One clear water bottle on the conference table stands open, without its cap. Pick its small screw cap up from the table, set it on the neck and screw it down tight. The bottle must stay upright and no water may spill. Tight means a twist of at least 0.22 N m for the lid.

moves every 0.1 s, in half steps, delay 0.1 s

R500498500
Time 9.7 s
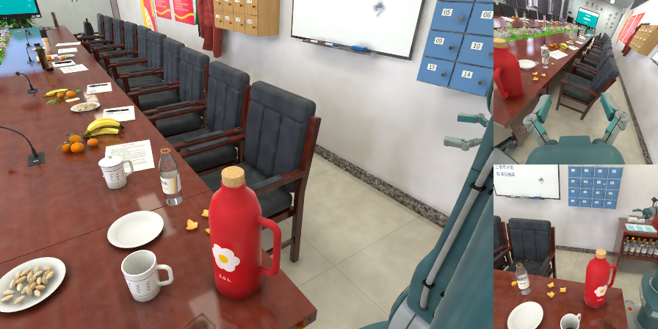C531 R605568396430513570564469570070

R486498508496496500500
R464498521488488498500
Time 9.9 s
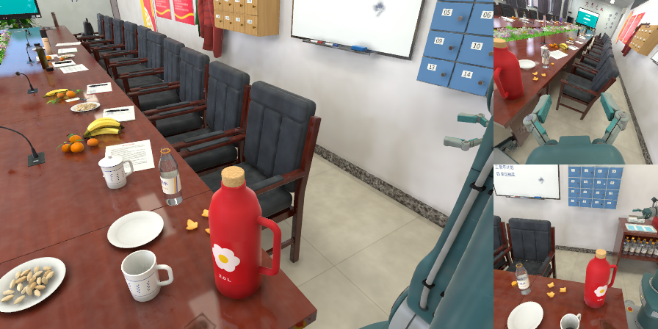C531 R605568397429513570564469570070

R439498531480480496500
R421498537476476496500
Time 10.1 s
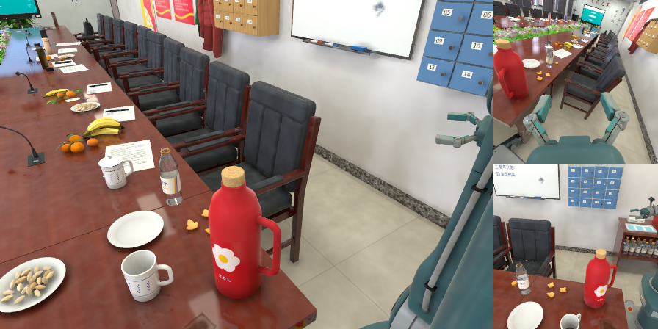C531 R600568400426518565560473576070

R405498540474476492500
R393496538474476490500
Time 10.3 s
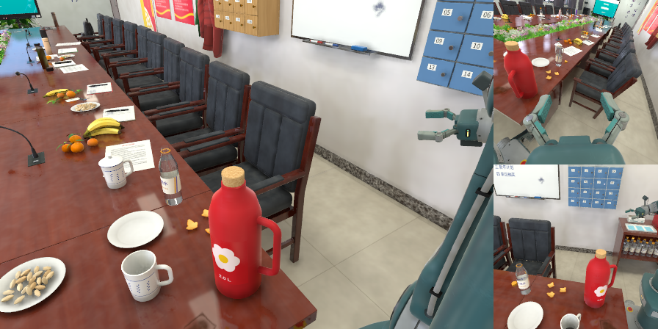C531 R591568404420524556552480583070

R386496530476476488500
R384498522478476488500
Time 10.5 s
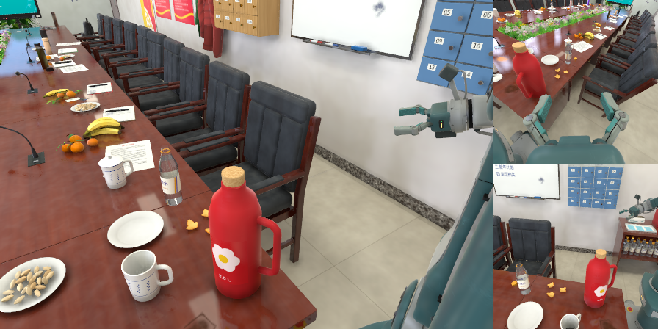C531 R579568408417533545543486589070

R382498514480478486500
R380496506482478484500
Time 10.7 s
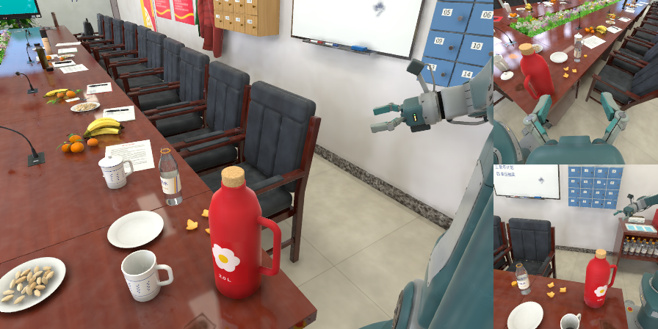C531 R566568411415540535535492593070

R382496498486480484500
R382496490488482486500
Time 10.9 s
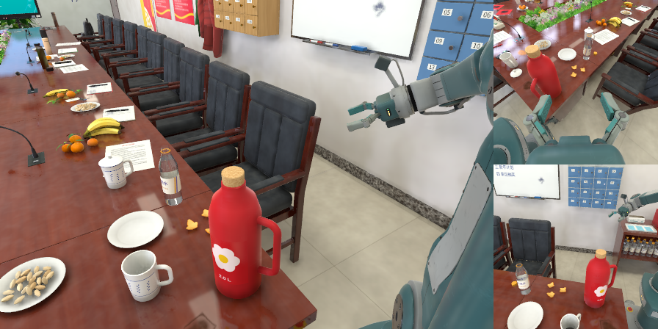C531 R553568412415547525527496596070

R384496482490484486500
R386496474492484484500
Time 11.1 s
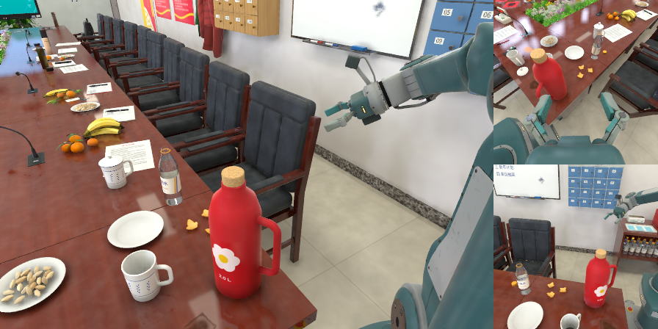C531 R541568410417553518520499598070

R385496466494484486500
R387496460496484486500
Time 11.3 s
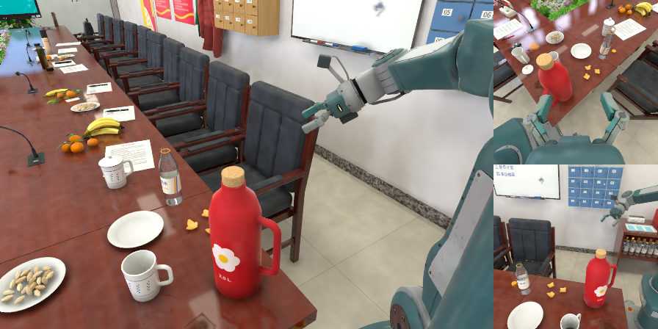C531 R528568408419558511514501599070

R391494452498484488500
R397494446500484490500
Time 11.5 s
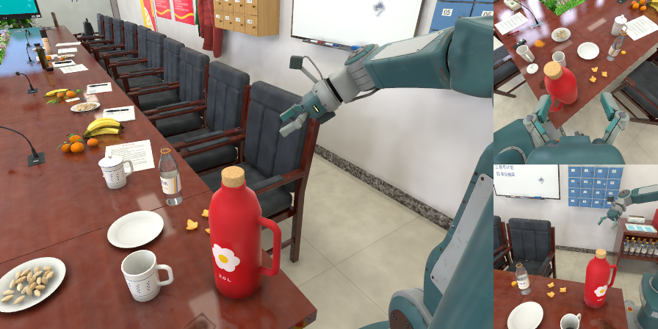C531 R516568404422562506508502600070

R407496444502484492500
R421496447502488494500
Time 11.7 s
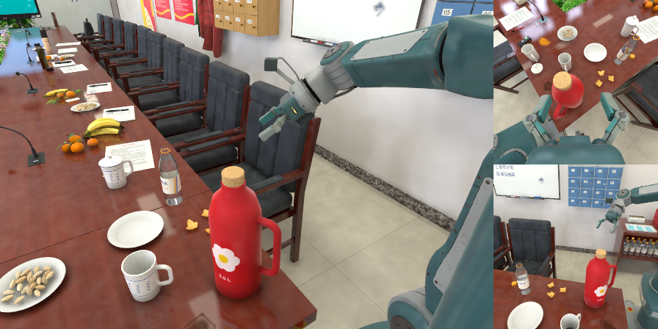C531 R505568398424565501503501600070

R439494455502492498500
R453494463
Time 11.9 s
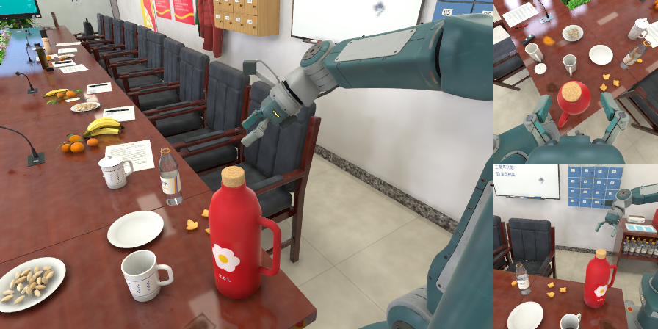C531 R496568393426567499499500600070

R474496474
R492496488
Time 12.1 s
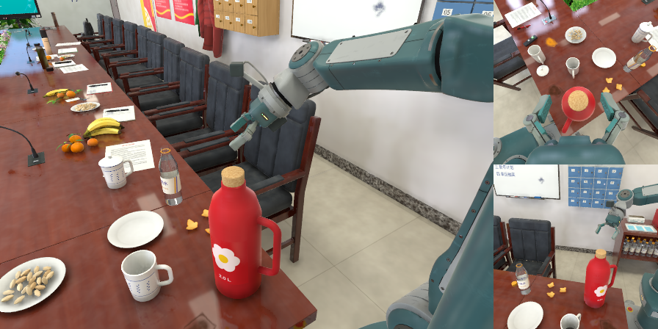C531 R492567389426567498498500600070

hold
hold
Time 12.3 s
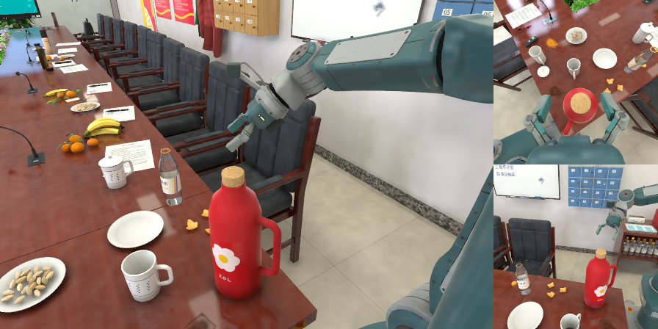C531 R491567388426567498498500600070

hold
R502498500
R504496500
hold
R504494500
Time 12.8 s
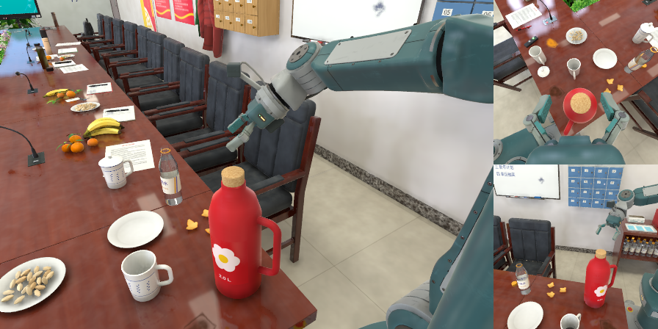C531 R491567388426567498498500600070

hold
hold
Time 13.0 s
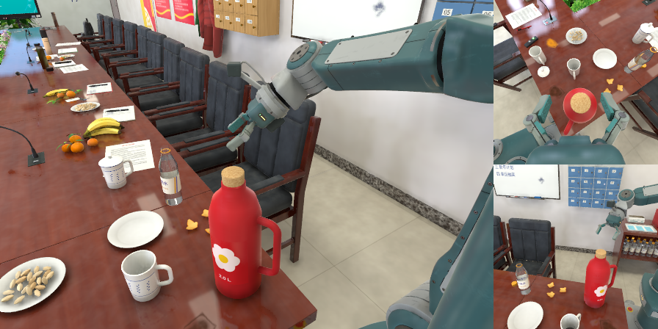C531 R491567388426567498498500600070

hold
B495499504
B482497515
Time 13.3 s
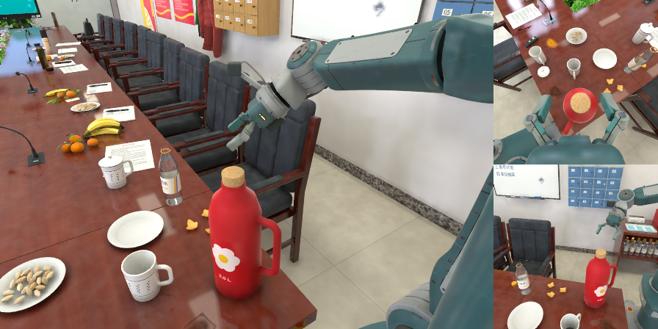C531 R491567388426567498498500600070

B466494527
B455491536
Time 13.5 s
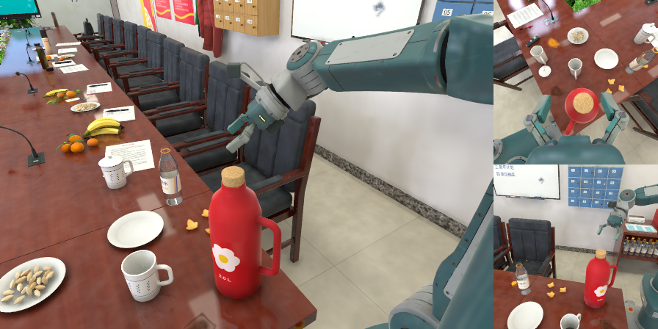C531 R491567385426567497496500600070

B453490538
B460492533
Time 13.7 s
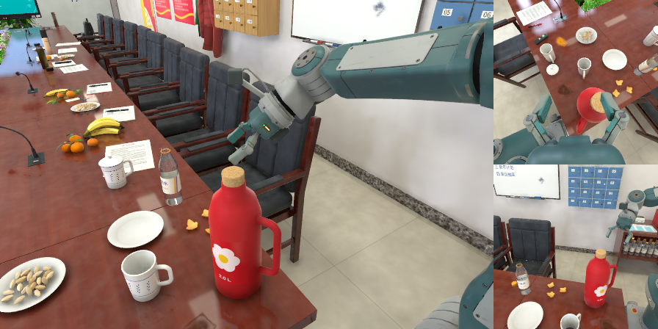C531 R493567372426567493491500600070

B474495522
B491497509
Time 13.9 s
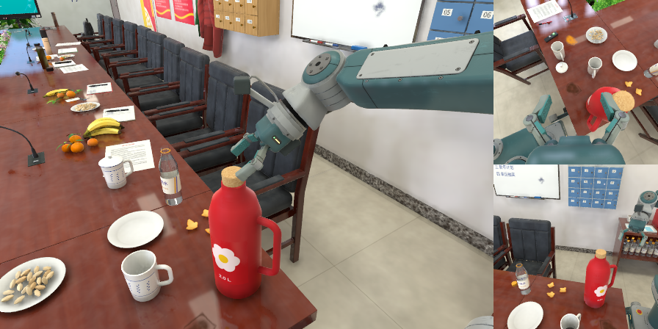C531 R496567360426567489486500599070

B502492501
B507482499
